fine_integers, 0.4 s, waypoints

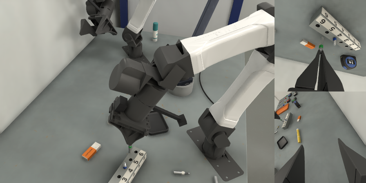R 270 -271 169, 57 70 -44, 67 -70 -25, 75. L 302 244 95, 48 -17 -86, 36 93 1, 4. Camera 459 650 613, -31 -71 -63, -92 39 0
27037,-27117,16884,-21583,-6804,-11763,7500,30212,24418,9468,4864,25647,-1136,439

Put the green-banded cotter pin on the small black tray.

27037,-27117,16882,-21584,-6804,-11763,7500,24044,18972,10576,6811,25454,-1857,0
